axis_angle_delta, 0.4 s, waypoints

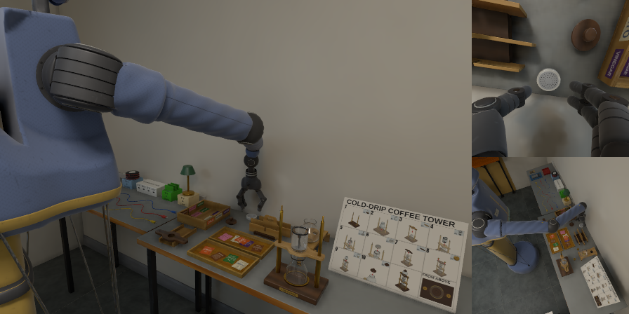R 961 56 73, 10 4 -99, -30 95 1, 68, tips 0 -46 177, 15 44 178, -15 44 178. Base. Camera -183 -968 735, 68 69 -25, 71 -70 2

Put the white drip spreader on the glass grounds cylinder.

position: -0.1 -0.8 -4.7; rotation: 0.54 -0.84 0.09 0.2; gripper: 6.8; thumb: 0.0 0.0 0.0; index: 0.0 0.0 0.0; middle: 0.0 0.0 0.0
base: 0.0 0.0 0.0
